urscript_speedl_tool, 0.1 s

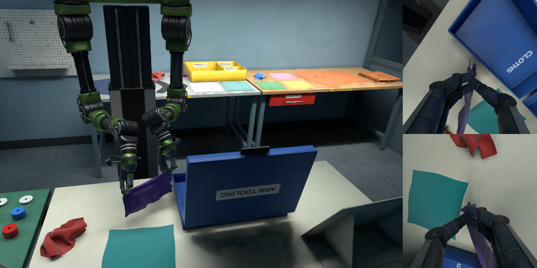R -266 717 943, -10 97 -23, -46 16 87, 0, tips 0 -6 145, 12 2 146, -12 3 147. L -124 716 1081, -1 100 -1, 77 0 -63, 0, tips 0 8 145, 12 -3 146, -12 -1 146. Base. Camera 864, 1 44 90, 100 -3 0

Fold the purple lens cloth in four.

speedl(in_tool([-0.038, -0.069, 0.003, 0.19, 0.10, -0.17]), a=5) # right
rq_move(255) # right
set_thumb([0.000, 0.000, 0.000]) # right
set_index([0.000, 0.000, 0.000]) # right
set_middle([0.000, 0.000, 0.000]) # right
speedl(in_tool([0.003, 0.002, -0.001, 0.00, 0.01, -0.06]), a=5) # left
rq_move(255) # left
set_thumb([0.000, 0.000, 0.000]) # left
set_index([0.000, 0.000, 0.000]) # left
set_middle([0.000, 0.000, 0.000]) # left
set_base([0.000, 0.000, 0.00])
